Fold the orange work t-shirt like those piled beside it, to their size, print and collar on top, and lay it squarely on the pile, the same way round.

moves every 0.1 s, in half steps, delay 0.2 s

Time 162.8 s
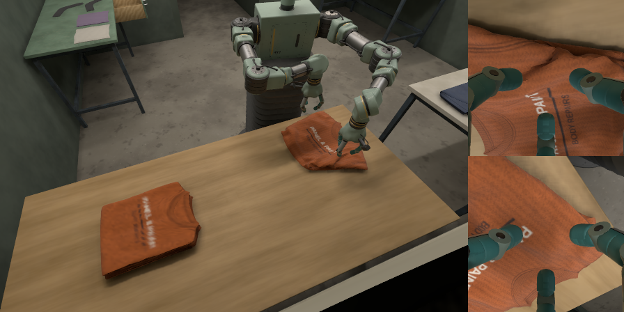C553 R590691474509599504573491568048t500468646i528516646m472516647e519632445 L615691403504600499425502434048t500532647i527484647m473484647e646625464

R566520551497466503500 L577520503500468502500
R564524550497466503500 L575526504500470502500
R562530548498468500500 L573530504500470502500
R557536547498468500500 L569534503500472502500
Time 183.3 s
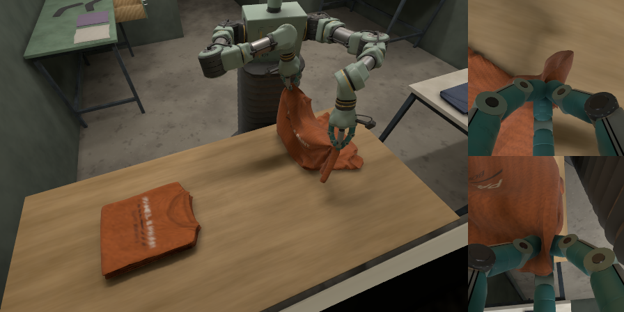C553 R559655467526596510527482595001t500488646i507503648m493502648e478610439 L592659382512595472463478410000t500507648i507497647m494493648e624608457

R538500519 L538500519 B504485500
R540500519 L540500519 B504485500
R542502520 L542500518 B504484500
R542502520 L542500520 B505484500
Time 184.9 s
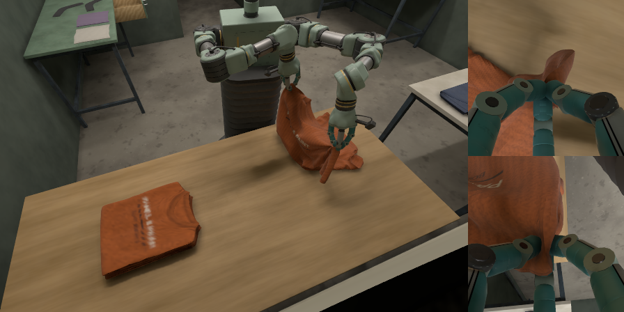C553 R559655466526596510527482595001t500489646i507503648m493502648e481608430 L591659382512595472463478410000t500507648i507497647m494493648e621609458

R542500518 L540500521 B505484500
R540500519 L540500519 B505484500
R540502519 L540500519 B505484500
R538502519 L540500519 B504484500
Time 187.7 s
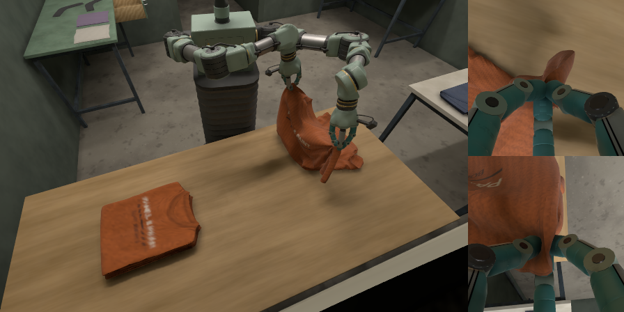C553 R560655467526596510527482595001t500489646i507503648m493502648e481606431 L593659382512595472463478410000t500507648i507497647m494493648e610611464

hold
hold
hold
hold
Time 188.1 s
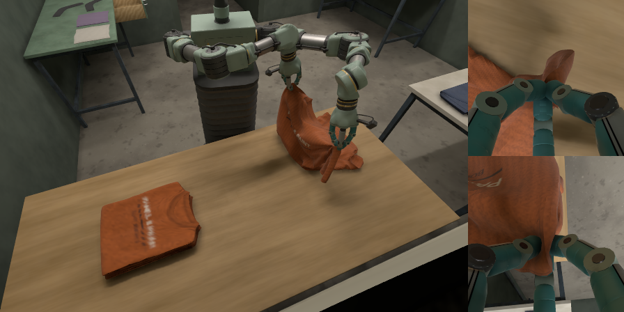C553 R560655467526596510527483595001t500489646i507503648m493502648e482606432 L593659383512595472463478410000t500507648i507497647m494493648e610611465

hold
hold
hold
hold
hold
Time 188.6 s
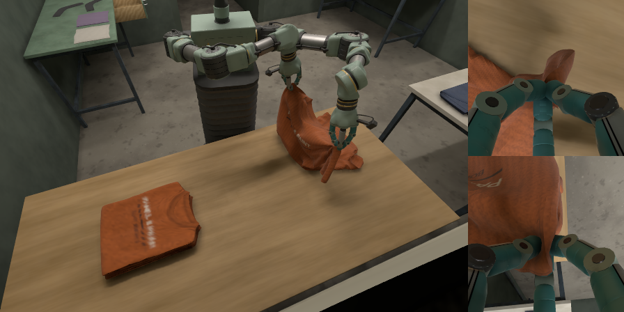C553 R560655467526596510527482595001t500489646i507503648m493502648e482606432 L593659383512595472463478410000t500507648i507497647m494493648e610611465

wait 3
R496500501
R489502499500500498500 L491500498
R479502497501500496500 L484502494
R469504493502500493500 L474504488500500498500
R460504489504500493500 L467504485
R456506488504500493500 L463506483501498496500
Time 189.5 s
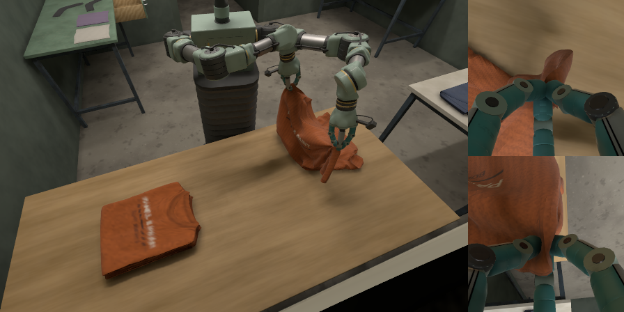C553 R559656466527596511526482595001t500489646i507503648m493502648e480606431 L592659382512595472463478410000t500507648i507497647m494493648e609611464

R451508485504500491500 L460508481
R447512486504500491500 L457512478501498496500
R444514483503500489500 L453514477501498496500
R442516484505500488500 L451516477501498496500
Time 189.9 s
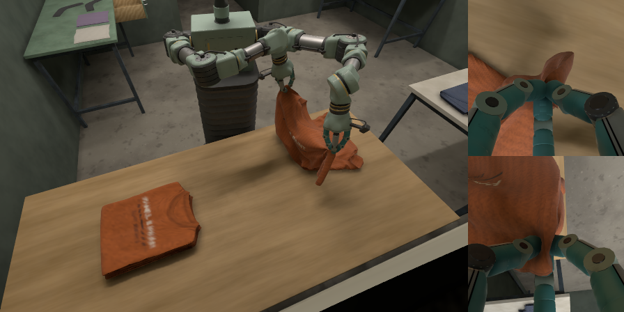C553 R552656464531594513526479594001t500489646i507503648m493502648e473609426 L586660379513595472463479409000t500507648i507497647m494493648e606611460

R440518482505500488500t500527482 L449518478501498496500
R440520482505498488500 L449520478502498493500
R440524482505500488500 L449522478502498493500
R440528482505500488500 L449526476502498493500
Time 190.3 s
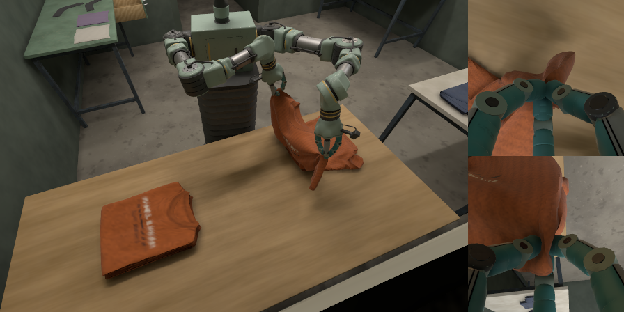C553 R544659461537592515524475594001t500489646i507503647m493502648e463614420 L579663375516595473464480409000t500507648i507497647m494493648e601611454

R440534482505500488500 L449530478502498493500
R442538482503500489500 L449534478502498493500
R442542484504500491500 L450536480502498493500
R444544483504500491500 L451538479502498493500
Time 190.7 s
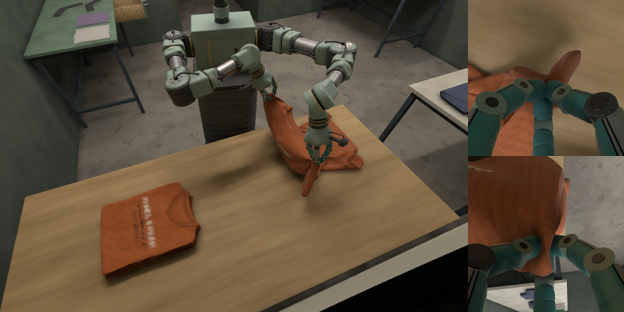C553 R535663458543588518522471593001t500489646i507503647m493502648e451621415 L572667371520595475464483408000t500507648i507497647m494493648e594612448

R447548485504500491500 L454540481502498493500
R449550486504500491500 L456542482502498491500
R453550485504500491500 L459544484502498491500
R457548486504500491500 L461542485
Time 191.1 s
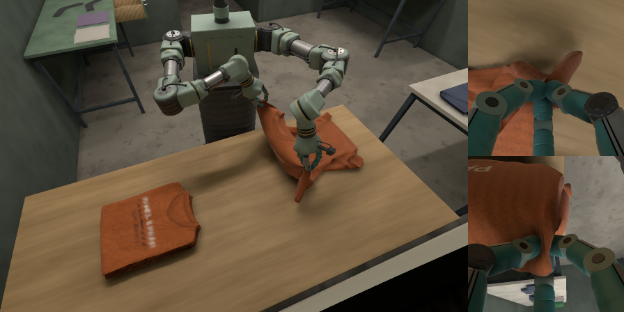C553 R527670455548586519521468592001t500488646i507503647m493502648e438630413 L564673368523594477465486407000t500507648i507497647m494493648e587614442

R460548487504500493500 L464542486500498494500
R465546490502500493500 L468540487500498494500
R467544492502500493500 L470536489502498493500
R473538492 L475534492
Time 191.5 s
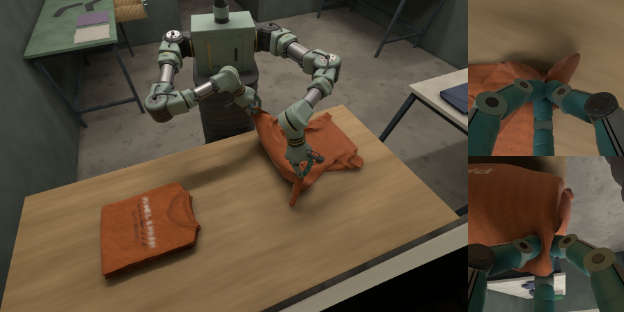C553 R520677453552583521519465592001t500488646i507503647m493502648e427639414 L559680365527594478465488407000t500507648i507497647m494493648e580618438

R478534493501500496500 L478528495501498496500
R485522498 L487518497
hold
hold
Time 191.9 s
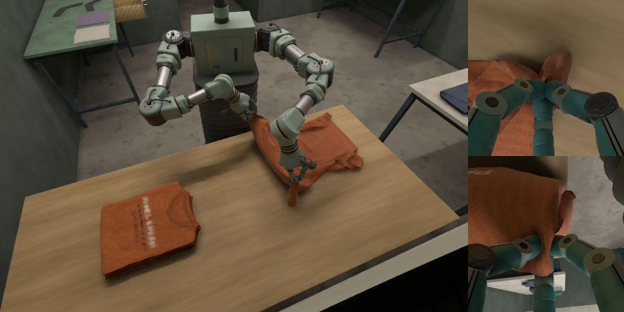C553 R516683451554581522518463591001t500488646i507503647m493502648e420645415 L555685363530593480466491406000t500507648i507497647m494493648e574621435

hold
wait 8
R494508500 L494506500
R489516497501500498500 L489514497
R482524494 L482522494501500498500
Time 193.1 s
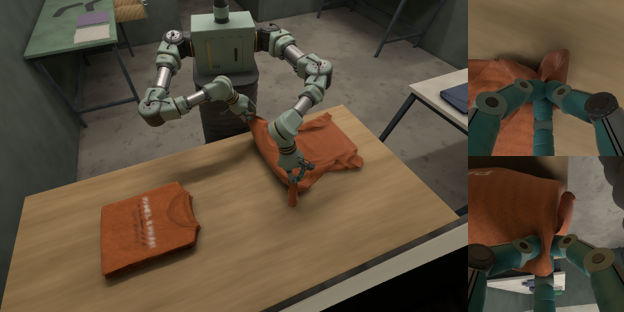C553 R516684451554581522518463591001t500489646i507503647m493502648e418646416 L554686363531593479466491406000t500507648i507497647m494493648e573621434

R476528494501500496500 L477526491
R471532493501498496500 L471530491499498496500
R468536489502498493500 L470532489
R466540488 L466536488
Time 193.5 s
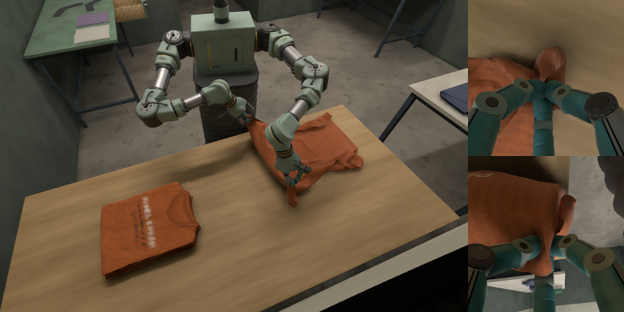C553 R513687450556580523517462591001t500489646i507503647m493502648e415649417 L552689362531593480466491406000t500507648i507497647m494493648e570623433

R462542487502500493500 L466538486497500497500
R457544486 L461540485497500497500
R455546486502500493500 L459542485497500497500
R455546485 L457542486497500497500
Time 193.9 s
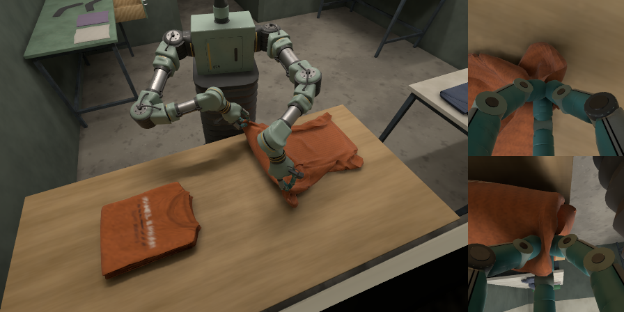C553 R508693448558578524515460591001t500489646i507503647m493502648e406654420 L547694359533592480467491406000t500507648i507497647m494493648e564627431

R452546483502500493500 L457542484497500497500
R451544484 L457542484495500497500
R451544484503500495500e438512534 L457540484495500497500
R451544484503500495500e442508533 L457540486495500497500
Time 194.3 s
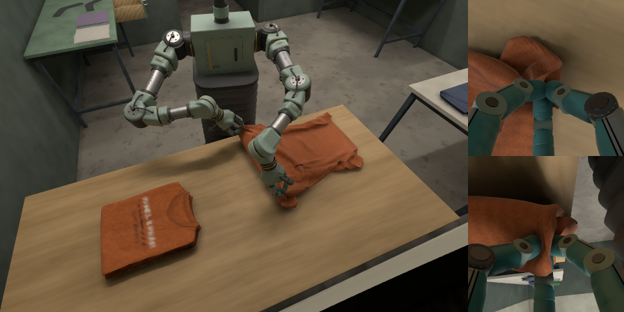C553 R501700445561575525514459590001t500489646i507503648m493501648e397658425 L540701357535591479467491406000t500507648i507497647m494493648e556632429

R450542482503500495500 L457538486495500497500
R451540484501500496500 L457536486493500498500
R451538484501500496500 L459534485
R453534485501500496500 L462530487493500498500
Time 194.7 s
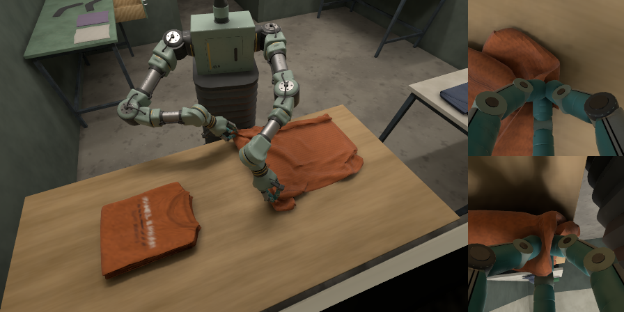C553 R493707442563573526513457589001t500489646i507503648m493501648e387660430 L534707354536590477467489406000t500507648i507497647m494493648e547637428

R455532485 L464528488
R459530485501500498500 L467524490493500498500
R464526486501500498500 L471524491
R467522490 L475520492
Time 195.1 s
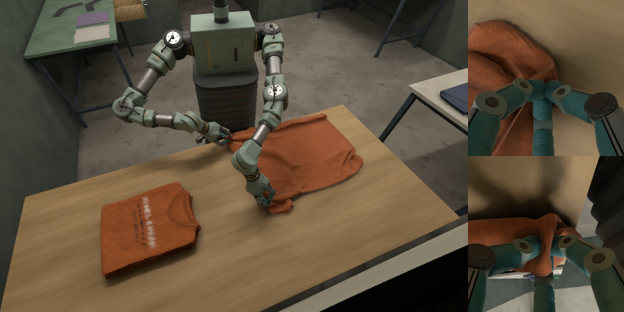C553 R486712439564572527512456589001t500489646i507503647m493501648e380661435 L527712351537589474467487407000t500507648i507497647m494493648e537641428

R473518492501500498500 L480516495496500499500
R480512495 L485510498
hold
hold
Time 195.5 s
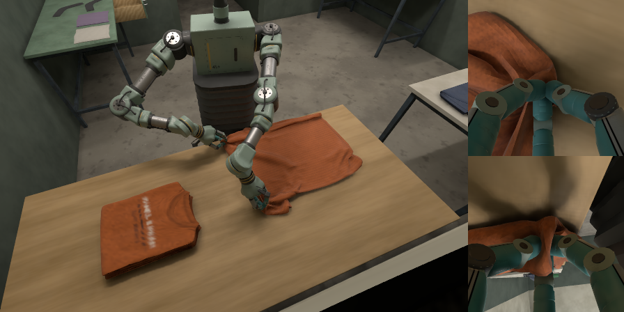C553 R480715437565571527511455589001t500489646i507503647m493501648e376661439 L523715350538588472467485407000t500507648i507497647m494493648e528645429

hold
R500502502
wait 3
L503500503
L503500505
hold
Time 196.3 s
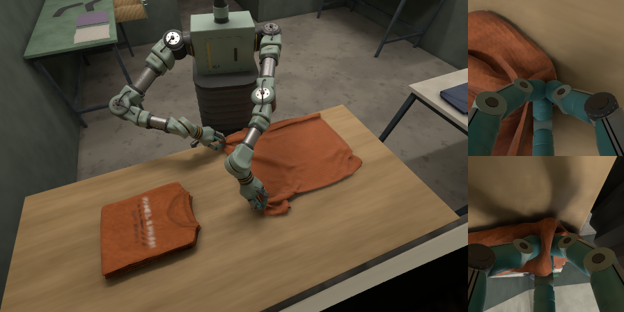C553 R480716437565571527511455589001t500489646i507503647m493501648e375661440 L523715349538588472467484407000t500507648i507497647m494493648e526645429

hold
hold
hold
hold
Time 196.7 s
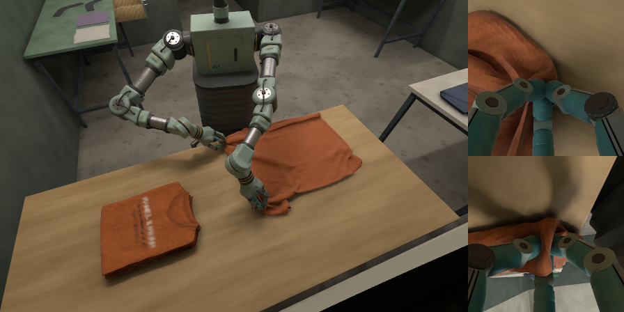C553 R480716437565571527511455589001t500489646i507503647m493501648e375661440 L523715350538588472467484407000t500507648i507497647m494493648e527645429

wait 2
Ri464481466m537481465 Lt500469477i466519467m536524464
Rt500517489i475487478m526488478 Lt500481486i476513479m525518477
Rt500496498i499501494m501502494 Lt500505496i500499494m500504493
Rt500482501i518512499m482513499 Lt500518498i518489499m481493498
Rt500479502i521513500m478515500 Lt500524500i521486501m477490499
Rt500481502i522513502m478514502 Lt500523502i522486503m477488502
Rt500493501i510506501m489506501 Lt500511501i510494501m489494501
Rt500499500m497502500 Lt500503500i503499500m497498500
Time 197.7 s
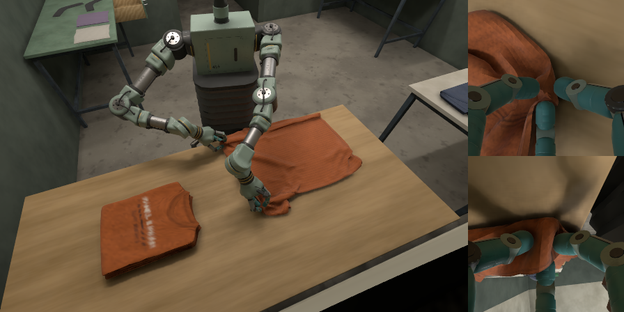C553 R480716437565571528511455589029t500475646i518510646m482510646e375661440 L523715349538588472467484407026t500522646i518490645m482490646e527645429

Ri499500500 Lt500499500i499501500
Rm501499500
Rt500501500
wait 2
R500498502 L500498502
R498496500499500502500 L500496502
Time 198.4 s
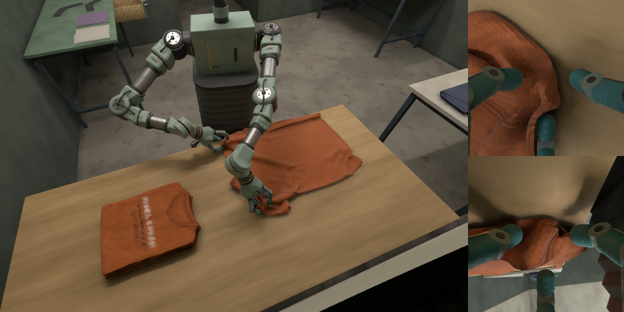C553 R480716437565571528511455589048t500468647i528516647m472516646e375661440 L523715350538588472467484407048t500532647i528484646m472484646e527645429

R496494499 L498494500500500502500
R494492500497500505500 L496492501
R492490500497500505500 L494488501
R489486499498500507500 L494486501501502504500
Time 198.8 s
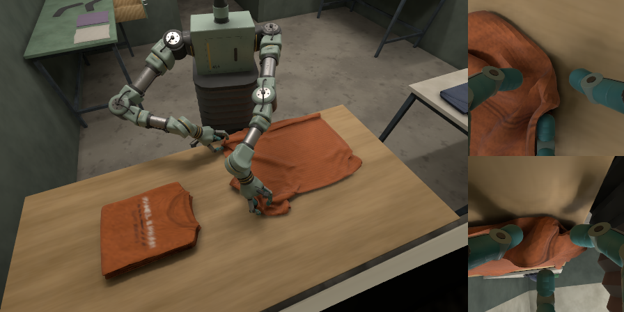C553 R479715437565571527511456589048t500468647i528516647m472516646e375661439 L523715349538588472467484407048t500532647i528484646m472484646e527645429

R486480495496500509500 L492480500
R484474494495500512500 L491474498503502505500
R482464492494500516500 L487464499504502507500
R479456491491500521500 L485456500504502509500
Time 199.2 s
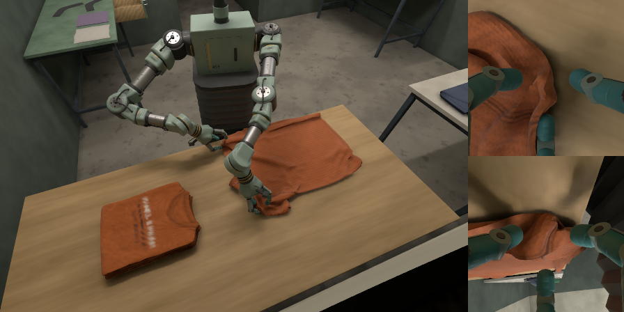C553 R477713436562574526513458590048t500468647i528516647m472516646e374658439 L521712349536589472466484407048t500532647i528484646m472484646e526644429

R481446488490500525500 L486446501505504511500
R483438488487500530500 L486436501505504513500
R488428486485500533500 L487428505506504515500
R493422487486500536500e542410446 L488422509508504516500
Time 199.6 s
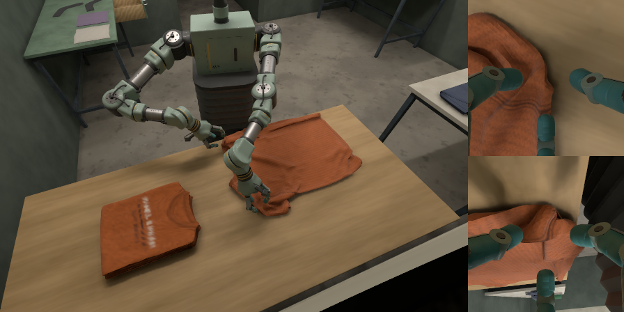C553 R473706434553582522518464591048t500468647i528516647m472516646e374652436 L519705348531591474466485407048t500532647i528484646m472484646e526640428

R499418486485500539500 L491418513509504518500
R503418487485500539500 L492418516509504518500
R507418486485500539500 L492418518507504519500
R509420485485500537500 L493422520506504517500
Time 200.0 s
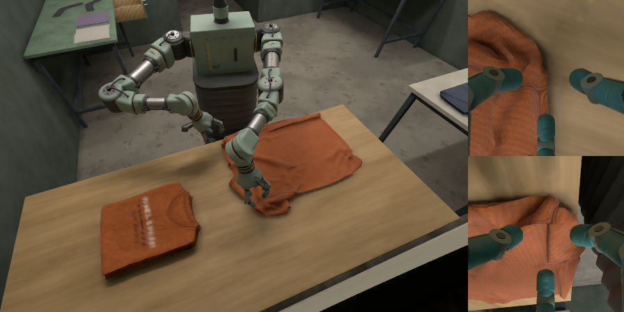C553 R472694431537592515523475594048t500468647i528516647m472516646e379639429 L516694349523595477465486407048t500532647i528484646m472484646e531632427

R511426487486500534500 L495428522506504515500
R511436487487500530500 L495436520507504513500
R510450489490500525500 L496448517505502511500
R506462492492500518500 L498462515504502509500
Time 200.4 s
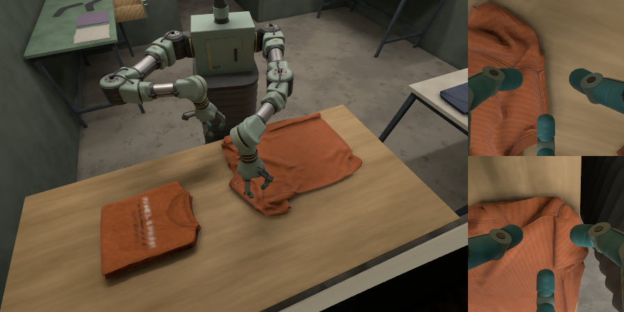C553 R472682429518598508527487595048t500468647i528516647m472516646e391624421 L515681352514597480464486408048t500532647i528484646m472484646e538624426

L499478511
hold
L499496504
hold
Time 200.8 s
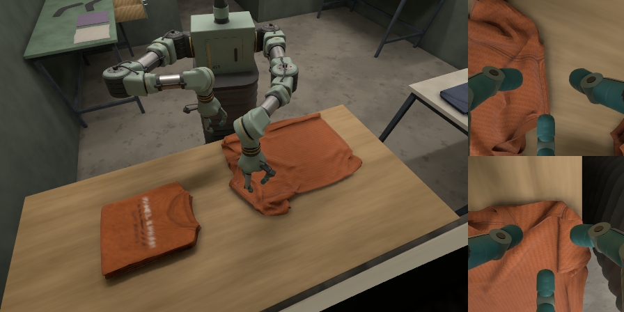C553 R473676427509600504528494596048t500468647i528516647m472516646e398615419 L514676354509598482464486408048t500532647i528484646m472484646e541619427

R500500502
hold
R502500501
R506506500500498502500 L507502504
R514512499499496502500 L514502507498498499500
R522520497499494502500 L523504509496498499500
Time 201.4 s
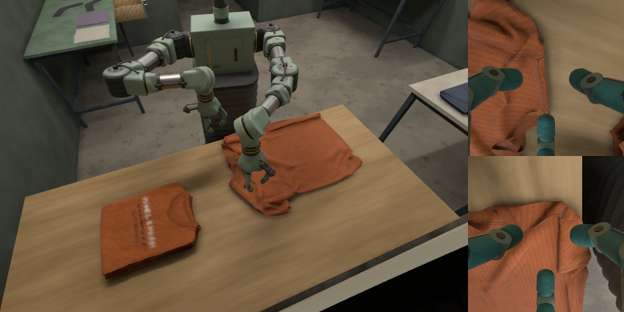C553 R473676427508600504528494596048t500468647i528516647m472516646e399614419 L514675354509598482464486408048t500532647i528484646m472484646e541619427

R532526494499494502500 L533506510493500498500
R537534493497494503500 L542508512491500498500e564512507
R541542492497492503500 L549508513489500499500
R545548491497492505500 L553510515489500497500
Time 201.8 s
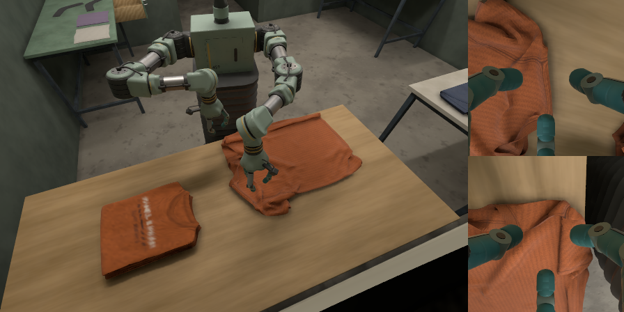C553 R476678426507600504526495596048t500468647i528516647m472516646e402615417 L517676354510598480464485408048t500532647i528484646m472484646e546619427

R549552490497490505500 L558510516489500497500
R548556488497490505500 L562512517489500497500
R548560486497490503500 L564512517489500497500
R546562484497492503500 L566512516489500497500
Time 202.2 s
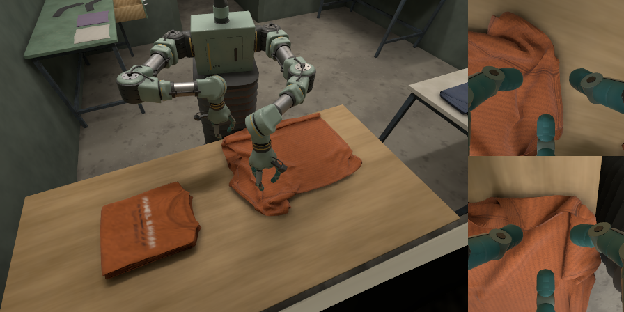C553 R483685424505600503522496598048t500468647i528516647m472516646e411618415 L525677356511596475464480409048t500532647i528484646m472484646e558621429

R546564484497492503500 L564510517489500497500
R542562485497494505500 L562510515489500497500
R538560486497494503500 L557510515491500496500
R532556488497496503500 L551510514493500496500
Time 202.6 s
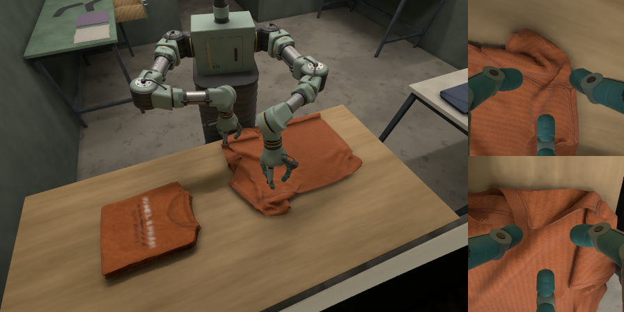C553 R490694422502600502517498598048t500468647i528516647m472516646e420624413 L535679358513594469464475410048t500532647i528484646m472484646e570622433

R526552487499496502500 L547510513493500496500
R520542491499496502500 L538508511
R515532492 L529506509
R510520498 L518504506498500499500
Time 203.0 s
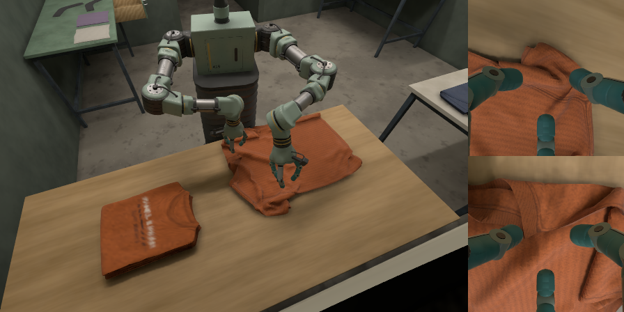C553 R496703419500600500514499599048t500468647i528516647m472516646e427629413 L544680360515592464463472412048t500532647i528484646m472484646e578623436

hold
hold
hold
hold
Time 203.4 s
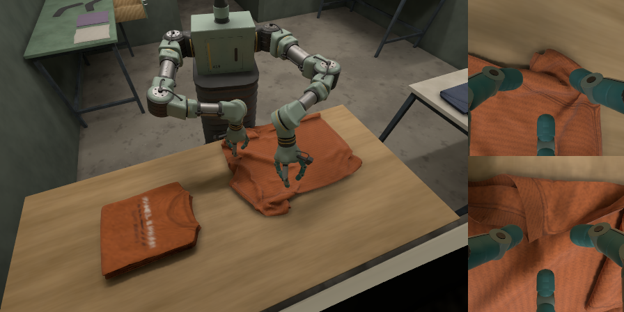C553 R498707418499600500513500599048t500468647i528516647m472516646e430632413 L548681360516592463463471412048t500532647i528484646m472484646e581624438

hold
hold
L498500500
hold
R498502500
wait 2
R498508500 L499500502
R498516500
